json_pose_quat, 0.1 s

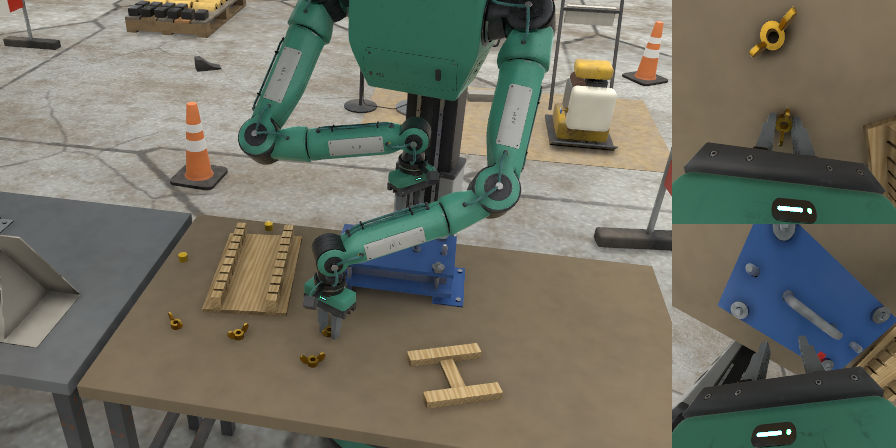R 251 64 1017, 0 0 -100, 86 -50 0, 43. L 569 2 862, 0 0 -100, -19 -98 0, 23. Base. Camera 1626 506 1879, -77 -36 -53, -43 90 1
{"right": {"position": [0.251, 0.064, 1.017], "rotation": [0.001, -0.867, -0.498, -0.003], "gripper": 0.043}, "left": {"position": [0.569, 0.002, 0.862], "rotation": [0.000, -0.995, 0.098, 0.000], "gripper": 0.023}, "base": [0.000, 0.000, 0.000]}

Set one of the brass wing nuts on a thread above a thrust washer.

{"right": {"position": [0.275, 0.004, 1.026], "rotation": [0.001, -0.867, -0.498, -0.001]}, "left": {"position": [0.569, 0.002, 0.871], "rotation": [0.000, -0.995, 0.097, 0.000], "gripper": 0.000}}
